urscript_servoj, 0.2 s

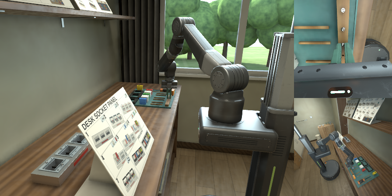R joints 54 68 61 0 51 -150, 375 -549 39, 0 0 -100, -100 -9 0, 7. Torso joints 520. Base. Camera 213 969 541, 20 -93 -32, -98 -21 0
servoj([0.9471, 1.1825, 1.0690, 0.0021, 0.8889, -2.6096])
rq_move(238)
set_torso([0.520])
set_base([0.000, 0.000, 0.0000])

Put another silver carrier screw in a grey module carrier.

servoj([0.9485, 1.1489, 1.0775, 0.0022, 0.9136, -2.6108])
rq_move(242)
